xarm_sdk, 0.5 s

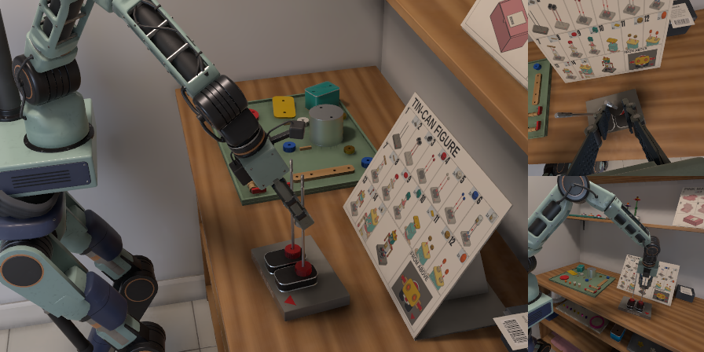R 468 -415 184, 46 7 -89, 14 -99 0, 29. Base. Camera 222 -1551 1012, 14 83 -54, 98 -18 -4
arm.set_servo_cartesian([467.6, -414.6, 183.8, -179.9, -27.6, 8.3])
arm.set_gripper_position(177)
base.move(0.0, 0.0, 0.0)

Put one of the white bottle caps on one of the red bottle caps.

arm.set_servo_cartesian([467.3, -414.0, 99.2, -180.2, -27.6, 8.3])
arm.set_gripper_position(0)
base.move(-0.1, 0.1, 0.0)
